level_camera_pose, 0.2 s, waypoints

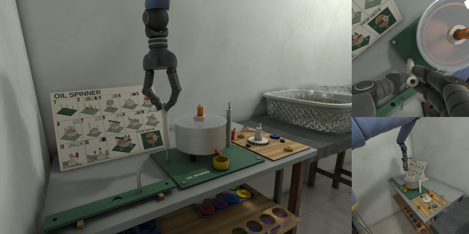R -47 128 664, 3 100 0, 97 -3 -23, 6, tips 0 -15 176, 15 11 178, -15 14 178. Base. Camera 353, -1 25 97, 100 4 0
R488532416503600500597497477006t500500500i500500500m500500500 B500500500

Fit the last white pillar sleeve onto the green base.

R488541416503600500597497477000t500510496i500493497m500491497
